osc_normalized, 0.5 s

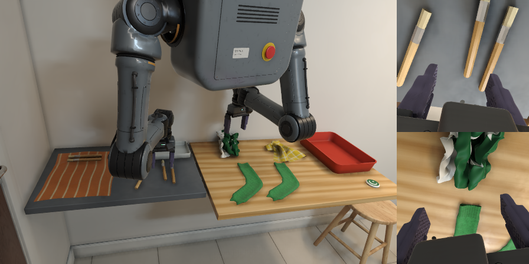R 250 -302 160, 0 0 -100, 0 -100 0, 94. L 249 81 70, 0 0 -100, -35 -94 0, 65. Base. Camera -581 484 687, 74 -51 -45, -54 -84 8

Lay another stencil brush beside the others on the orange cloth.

[0.000, 0.000, 0.000, 0.000, 0.000, 0.000, -1.00, 0.162, -0.098, -0.081, -0.006, 0.001, -0.005, 0.45, 0.000, 0.000, 0.000]
